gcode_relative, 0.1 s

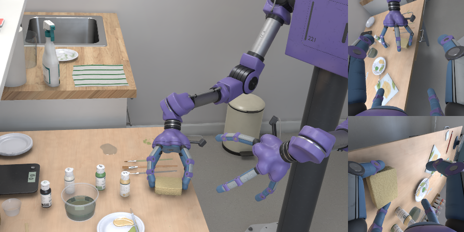R 786 -107 62, 50 51 -70, 85 -15 50, 140, tips 0 -82 179, 78 0 179, 0 78 179, -79 0 179. L 729 132 228, 6 -74 -67, -97 -20 13, 195, tips 0 110 179, 110 0 179, 0 -110 179, -110 0 179. Camera 1749 825 1060, -63 -61 -48, -72 69 7

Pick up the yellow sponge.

T1 G91 G1 X0.0 Y0.0 Z0.0 A0.0 B0.0 C0.0 S130.8
T1 M100 (thumb) 0.0 -3.7 0.0
T1 M100 (ring) 1.2 0.1 0.0
